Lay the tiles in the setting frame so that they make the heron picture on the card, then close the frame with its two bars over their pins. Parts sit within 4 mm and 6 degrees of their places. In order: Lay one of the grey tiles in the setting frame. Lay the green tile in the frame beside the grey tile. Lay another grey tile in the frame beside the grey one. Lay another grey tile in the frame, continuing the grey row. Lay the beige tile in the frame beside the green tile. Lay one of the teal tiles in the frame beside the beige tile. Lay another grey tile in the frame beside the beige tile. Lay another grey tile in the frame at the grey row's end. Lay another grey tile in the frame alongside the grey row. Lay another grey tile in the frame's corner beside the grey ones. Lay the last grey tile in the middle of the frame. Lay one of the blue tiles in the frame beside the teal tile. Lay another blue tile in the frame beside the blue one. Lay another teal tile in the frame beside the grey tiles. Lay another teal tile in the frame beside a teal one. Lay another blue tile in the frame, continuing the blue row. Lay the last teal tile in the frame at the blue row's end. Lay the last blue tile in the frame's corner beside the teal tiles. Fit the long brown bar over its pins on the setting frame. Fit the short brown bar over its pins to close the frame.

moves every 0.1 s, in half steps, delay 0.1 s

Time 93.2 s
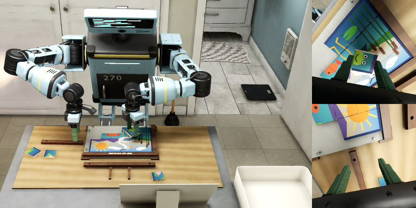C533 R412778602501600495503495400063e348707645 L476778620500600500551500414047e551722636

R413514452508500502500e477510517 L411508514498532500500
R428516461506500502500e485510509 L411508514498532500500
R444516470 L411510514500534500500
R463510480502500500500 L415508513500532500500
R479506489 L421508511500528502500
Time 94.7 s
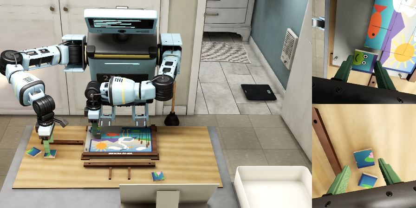C533 R393783592500600500503500400063e344711648 L439784626500600500507500400047e516725633

R500540498 L502528498
R500536498 L506520500
R500528500 L506512500
R500516500498502500480 L502508500500500500510
R500508500 L500504500500500500505
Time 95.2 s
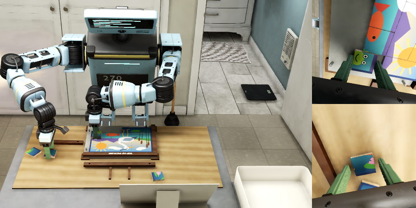C533 R393792591500600500502500400059e344715647 L440789625500600501507501400052e516727633

R500502502500500500500
hold
R500500500 L500498500498500500500
L500496500490500499500
L500494498480500499500
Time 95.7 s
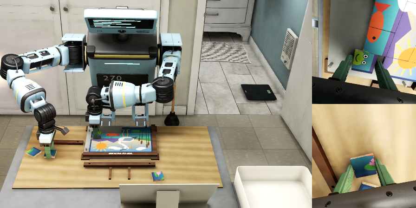C533 R393792591500600500502500400047e344715647 L440789625500600497507497400052e516727633

L500492496478500499500
L500492494482500499500
L501496488490500497500
L503500482
L503500480
